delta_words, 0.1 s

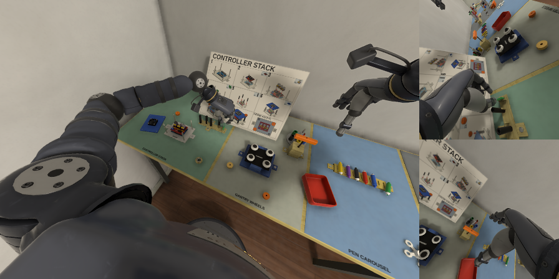R 356 269 277, 0 100 0, 45 0 89, 96, tips 15 -12 123, 21 106 124, 4 106 125, -13 107 122, -28 104 102. L 71 472 455, 9 99 12, -96 6 27, 3, tips 15 -34 125, 16 -60 125, 6 -43 75, -10 -40 66, -21 -39 60. Head 27 53. Camera 1362, 0 80 60, 100 0 0

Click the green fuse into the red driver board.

R right 0 L down 2 open 1t500500500i500499500m500500500r500500500l500500500
